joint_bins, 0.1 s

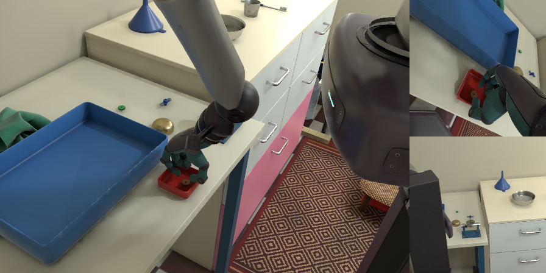R joints 0 86 -19 118 -9 -51 32, 350 -116 796, -13 5 -99, 92 -36 -14, 13, tips 18 27 106, 17 67 107, 7 44 74, -10 41 65, -21 40 59. Torso joints 884. Camera 247 475 1373, 10 -79 -61, -98 -18 7

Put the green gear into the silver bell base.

128 120 127 134 125 130 128 37 128 128 128 128 128 128 128 128 128 128 128 128 128 128 128 128
